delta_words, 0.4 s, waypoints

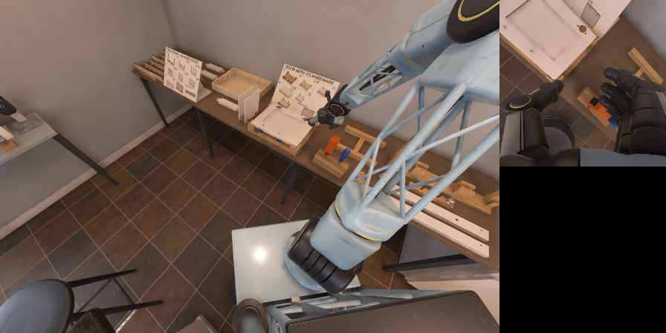R 375 633 704, 11 84 52, 99 -16 4, 68, tips 0 -47 176, 30 44 178, 0 44 178, -30 44 178. Base. Head -8 56. Camera 922, 0 83 56, 100 0 0

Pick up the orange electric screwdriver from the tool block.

R right 52 up 5 near 35 tipnear 15 ccw 22 tipright 7 close 1t500500500i500500500m500501500r500500500 B500500500
